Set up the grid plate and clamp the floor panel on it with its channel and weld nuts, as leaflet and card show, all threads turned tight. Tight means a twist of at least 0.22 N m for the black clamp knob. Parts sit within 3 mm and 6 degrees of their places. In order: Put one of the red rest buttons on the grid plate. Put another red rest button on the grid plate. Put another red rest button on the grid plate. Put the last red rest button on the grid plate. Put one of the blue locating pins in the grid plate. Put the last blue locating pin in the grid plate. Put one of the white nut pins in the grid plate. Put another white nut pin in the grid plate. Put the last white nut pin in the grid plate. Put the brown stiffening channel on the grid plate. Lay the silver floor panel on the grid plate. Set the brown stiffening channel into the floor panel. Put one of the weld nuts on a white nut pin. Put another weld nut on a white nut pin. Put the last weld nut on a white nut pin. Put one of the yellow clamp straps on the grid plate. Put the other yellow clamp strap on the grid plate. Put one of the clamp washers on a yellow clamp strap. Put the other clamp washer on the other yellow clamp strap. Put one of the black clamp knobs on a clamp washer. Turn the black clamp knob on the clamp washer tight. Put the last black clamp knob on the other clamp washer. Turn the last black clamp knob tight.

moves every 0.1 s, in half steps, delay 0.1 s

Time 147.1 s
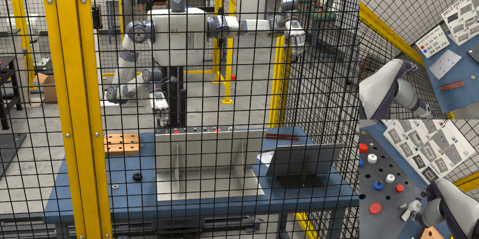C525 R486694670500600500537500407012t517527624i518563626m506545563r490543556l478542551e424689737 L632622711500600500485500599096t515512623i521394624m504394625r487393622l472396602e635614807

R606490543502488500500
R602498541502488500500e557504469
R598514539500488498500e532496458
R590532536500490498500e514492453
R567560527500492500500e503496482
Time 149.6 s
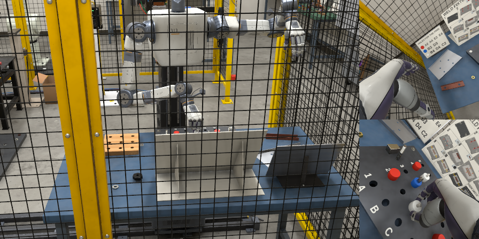C525 R521716683499600498549498413014t518526624i517564626m506545563r490543556l478542551e433691733 L632622711500600500485500599096t515512623i521394624m504394625r487393622l472396602e635614807

Rt500495500i501505500
Rt498494500i499508500m500499505r500499504l500498503
Rt498497500i498506500m500498507l501497505
Ri498503500m500498508r500498507l500499503
R500496500t499501500m500500506r500499503l501499505
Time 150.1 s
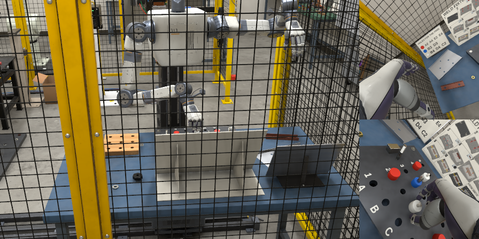C525 R520717683499600498549498413022t516521624i516572626m506543568r490542559l478540554e433691733 L632622711500600500485500599096t515512623i521394624m504394625r487393622l472396602e635614807

R500482500i499499500m500501504r500500502
R500466500r500500502l501499504
R498456504494496502500
R495456510488494507500m500500501r500500502
R491470514482492509500r500500502l500500501
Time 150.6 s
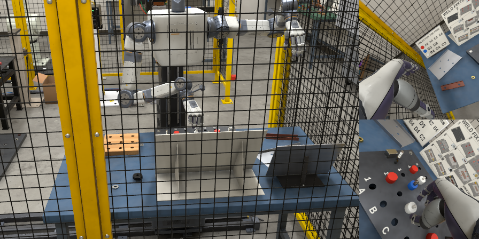C525 R520710684498600495551497414021t516521624i515572626m506544573r490541564l479539559e434691732 L632622711500600500485500599096t515512623i521394624m504394625r487393622l472396602e635614807

R491486518480490507500r500500502
R489498523476488509500
R487502525472486509500
R485502527468484510500e456492506
R483504529466484510500
